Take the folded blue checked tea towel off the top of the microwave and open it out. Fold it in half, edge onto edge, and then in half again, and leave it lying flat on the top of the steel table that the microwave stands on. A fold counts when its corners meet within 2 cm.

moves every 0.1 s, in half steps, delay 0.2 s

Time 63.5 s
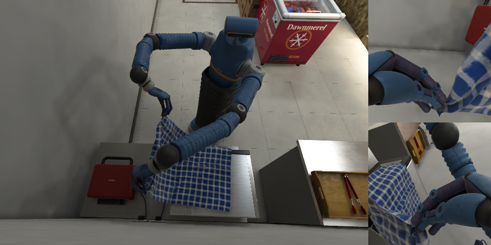C561 R471703377505585448598486487000t512537644i525538641m507549645r490541638e443697521 L454703281490585448598501483000t511465644i522461641m507451644r490458638e570700376

hold
hold
R521482503 L521486503
R540468501 L542474500
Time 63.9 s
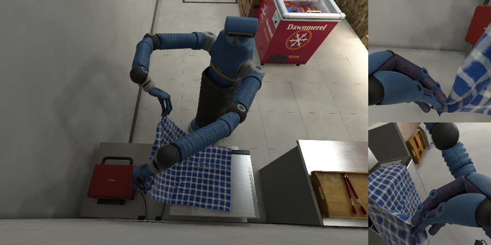C561 R471703377505585448598486487000t512537644i525538641m507549645r490541638e442697521 L454703281489585448598501483000t511465644i522461641m507451644r490458638e569700376

R558456498 L562464498
R566452495 L568464497
R570454495 L568468495e539492487
R568460495 L568472495502500500500e541492488
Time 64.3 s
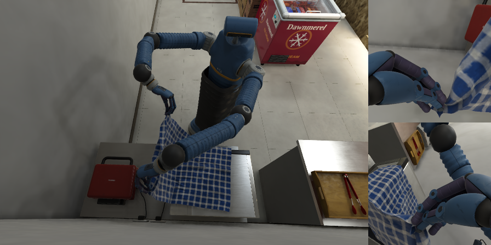C561 R478698376505585448598486487000t512537644i525538641m507549645r490541638e445694519 L461699280490585448598501483000t511465644i522461641m507451644r490458638e578699372

R570468497502500498500 L570478497504500499500
R574476496504498499500 L574488494506500499500
R576488494506500499500 L578498491506500499500
R580496493506500499500 L580506491506500499500
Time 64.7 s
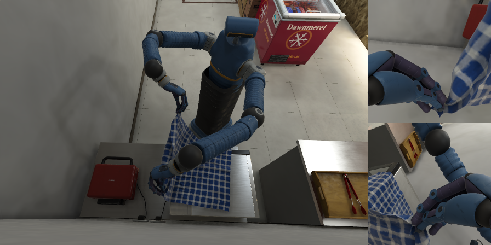C561 R493690374505586449598486487000t512537644i525538641m507549645r490541638e450688515 L476694278489585449598502483000t511465644i522461641m507451644r490458638e591698368

R578506493506500501500 L578514491508500499500
R576514494506500501500 L574520492508500497500
R570520495508500501500 L570528493510500497500e543520486
R566526495508500501500 L568532493510500499500e546522486
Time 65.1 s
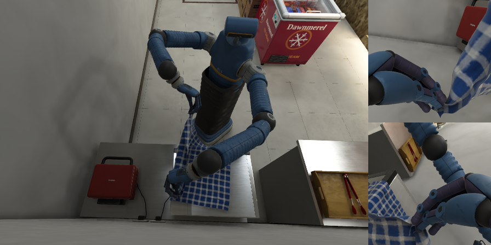C561 R508690372505588452598487486000t512536644i525538641m507549645r490541638e457683510 L491696275490587452598502483000t511465644i522461641m507451644r490458638e606701363

R566530495508500501500 L566534493510500499500
R566530495508500501500 L564534493510500497500
R556526494508500501500 L556528494508500497500
R542518496506500499500 L544520496506500499500
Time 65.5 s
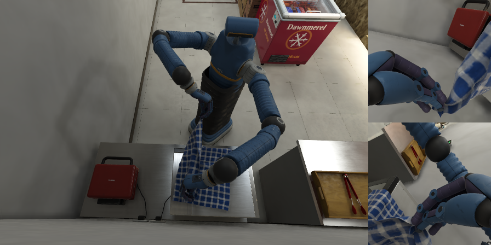C561 R525696370504591459598489485000t512536644i525538641m507549645r490541638e462681505 L508704273491591459598502483000t511465644i522461641m507451644r490458638e619706360

R524508501 L524510501504500499500
hold
R497496508500500500500
hold
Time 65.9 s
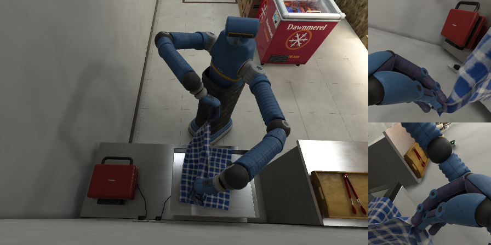C561 R534701368504593463598490485000t512536644i525538641m507549645r490541638e466681501 L518710271492593463598501483000t511465644i522461641m507451644r490458638e626710358

hold
R504496501
L502496502
hold
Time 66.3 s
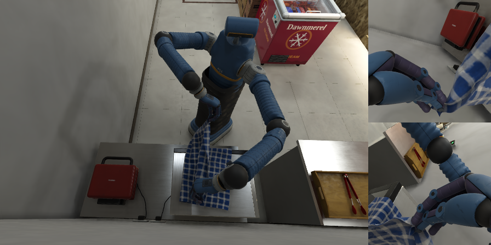C561 R534701369504593463598490485000t512536644i525538641m507549645r490541638e466681501 L517710271493593463599501483000t511465644i522461641m507451644r490458638e626710358

hold
hold
hold
L501494506
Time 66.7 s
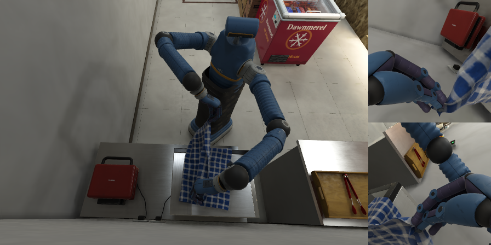C561 R534701368504593463598490485000t512536644i525538641m507549645r490541638e466681500 L517710271492593463599501483000t511465644i522461641m507451644r490458638e626710358

hold
R501496504
hold
hold
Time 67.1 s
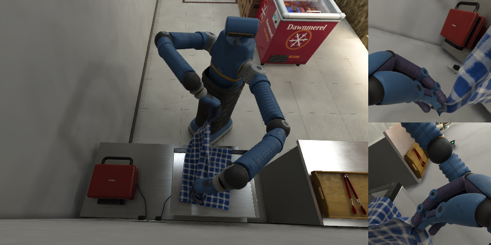C561 R534701369504593463598490485000t512536644i525538641m507549645r490541638e466681501 L517710271493593463598501483000t511465644i522461641m507451644r490458638e626710358

hold
hold
R497476505496498501500 L498472502496498501500
R494454501492498499500 L498446500494498503500
R492434499486498500500 L498422500490498503500e469464510
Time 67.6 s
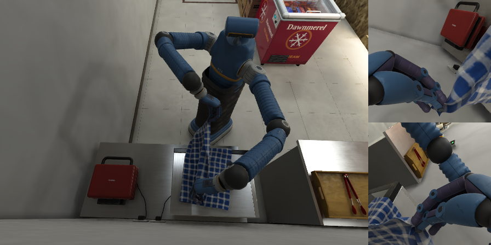C561 R534701368504593463598490485000t512536644i525538641m507549645r490541638e466681501 L517710271493593463599501483000t511465644i522461641m507451644r490458638e626710358

R492422499482498500500 L498410500488498504500e466456515
R494412499482498498500 L502398498486498504500e462454517
R497410496480498499500 L508396497486496504500e462456517
R507410493480496501500 L517394494486496504500e466454521
